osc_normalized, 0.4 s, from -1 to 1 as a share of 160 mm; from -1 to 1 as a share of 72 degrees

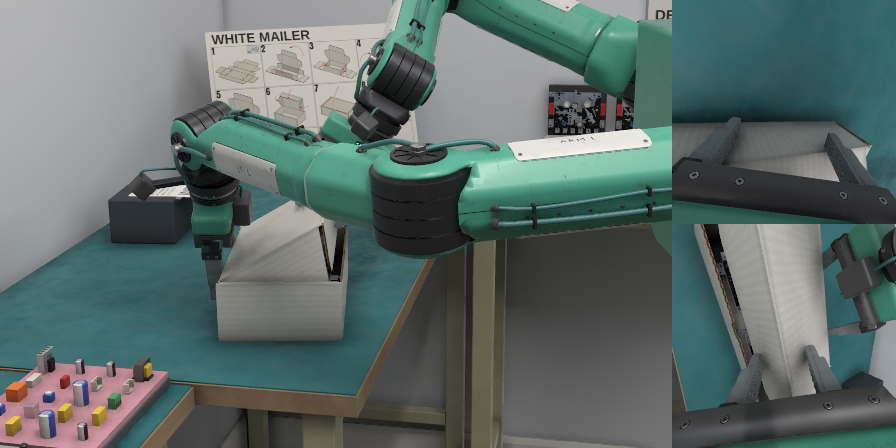R 580 -100 129, 52 -2 -85, 85 -3 52, 50. L 716 -71 60, -1 -37 -93, -4 -93 37, 100. Base. Camera 549 1372 524, 1 -96 -27, -100 0 -2

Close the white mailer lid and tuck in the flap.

[-0.091, 0.003, -0.108, 0.003, 0.167, 0.001, -0.07, 0.000, 0.000, 0.000, 0.000, 0.000, 0.000, -0.82, 0.000, 0.000, 0.000]
